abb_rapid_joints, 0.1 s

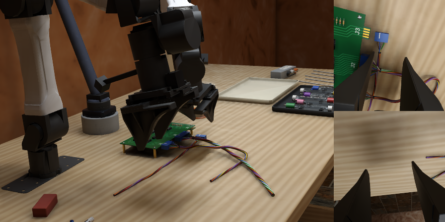R joints -2 -3 109 61 90 -1, 328 -309 110, 21 -1 -98, 2 100 -1, 64. L joints 58 49 50 90 97 -32, 306 -11 66, 1 20 -98, 100 -1 1, 44. Camera 764 -1059 400, -45 85 -27, 89 45 -5
T_ROB_R: MoveAbsJ [-1.6,-2.8,109.1,61.3,90.4,-0.7], vmax, fine, tool0;
T_ROB_R: g_MoveTo 64.3;
T_ROB_L: MoveAbsJ [57.8,49.0,50.4,90.1,96.6,-32.3], vmax, fine, tool0;
T_ROB_L: g_MoveTo 43.6;

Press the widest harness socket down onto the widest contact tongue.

T_ROB_R: MoveAbsJ [-4.3,-1.8,108.2,61.5,89.7,-3.8], vmax, fine, tool0;
T_ROB_L: MoveAbsJ [57.9,49.3,49.7,90.0,96.6,-33.1], vmax, fine, tool0;
